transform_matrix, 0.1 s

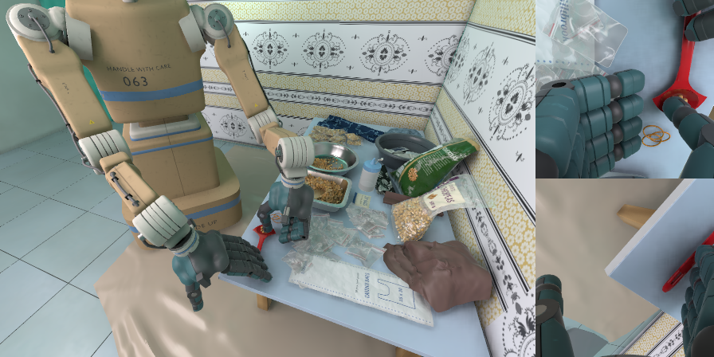R 698 55 -2, 8 37 -93, 0 93 37, 156, tips 0 -96 181, 43 94 183, 14 94 183, -14 94 183, -43 94 183. L 629 264 29, -2 -2 -100, -60 -80 3, 27, tips 0 63 180, 43 10 166, 14 10 166, -14 10 166, -43 10 166. Camera 1057 17 575, -74 32 -59, 40 92 -1
right matrix: -0.997 0.000 0.076 0.698 0.027 0.930 0.366 0.055 -0.071 0.367 -0.927 -0.002; gripper: 0.156; thumb: 0.000 -0.096 0.181; index: 0.043 0.094 0.183; middle: 0.014 0.094 0.183; ring: -0.014 0.094 0.183; little: -0.043 0.094 0.183
left matrix: 0.801 -0.599 -0.018 0.629 -0.599 -0.800 -0.020 0.264 -0.002 0.027 -1.000 0.029; gripper: 0.027; thumb: 0.000 0.063 0.180; index: 0.043 0.010 0.166; middle: 0.014 0.010 0.166; ring: -0.014 0.010 0.166; little: -0.043 0.010 0.166

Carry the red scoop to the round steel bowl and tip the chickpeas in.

right matrix: -0.997 0.000 0.083 0.698 0.029 0.937 0.348 0.054 -0.077 0.349 -0.934 -0.005; index: 0.043 0.087 0.186; middle: 0.014 0.093 0.184; ring: -0.014 0.093 0.184; little: -0.043 0.093 0.184
left matrix: 0.800 -0.600 -0.017 0.629 -0.600 -0.800 -0.020 0.264 -0.002 0.026 -1.000 0.029; gripper: 0.025; thumb: 0.000 0.060 0.181
